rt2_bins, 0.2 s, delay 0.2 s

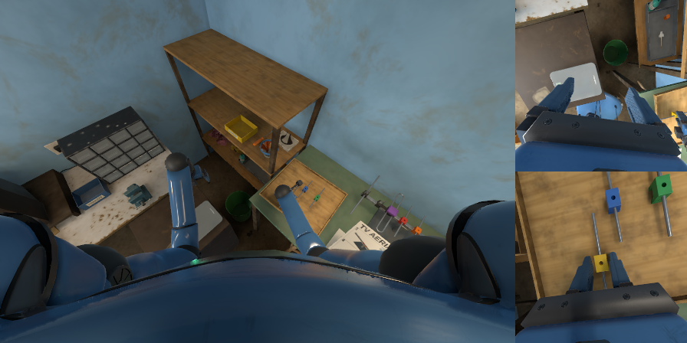R 479 -195 37, 30 -31 -90, -71 -70 0, 32. L 477 273 238, 17 2 -98, 32 -95 3, 94. Base. Camera 99 -2 955, 51 -1 -86, -3 -100 0

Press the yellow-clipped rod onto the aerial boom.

0 128 128 128 128 128 128 255 128 128 128 128 128 128 0 128 128 128
